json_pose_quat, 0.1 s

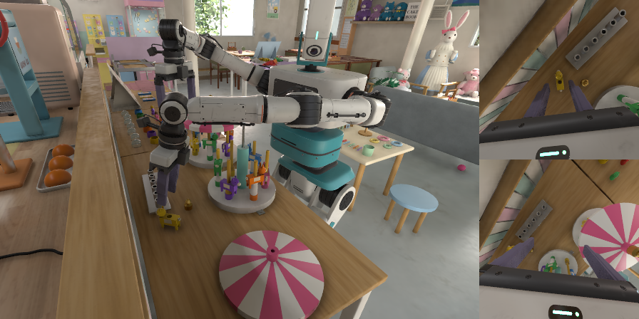R 490 -218 269, 0 0 -100, -93 -38 0, 128. L 652 29 124, 13 -16 -98, -74 -67 1, 49. Base. Camera 826 596 549, -53 -70 -48, -81 59 2
{"right": {"position": [0.490, -0.218, 0.269], "rotation": [0.001, 0.830, -0.558, -0.001], "gripper": 0.128}, "left": {"position": [0.652, 0.029, 0.124], "rotation": [0.046, 0.909, -0.404, 0.093], "gripper": 0.049}, "base": [0.000, 0.000, 0.000]}

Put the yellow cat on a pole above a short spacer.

{"left": {"position": [0.656, 0.029, 0.111], "rotation": [0.044, 0.909, -0.404, 0.095]}}
